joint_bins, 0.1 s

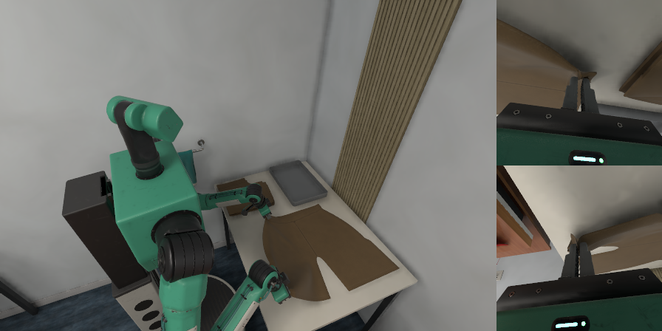R joints -23 22 -1 142 11 -91 23, 366 -303 152, 46 -5 -89, 11 99 0, 4. L joints 12 9 -34 109 4 -95 30, 520 79 93, 36 -4 -93, 11 99 0, 7. Torso joints 701. Base. Camera 67 -623 1080, 35 71 -62, 89 -46 -2

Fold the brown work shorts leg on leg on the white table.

137 129 129 128 132 118 128 0 131 127 129 127 130 124 127 12 128 128 128 128
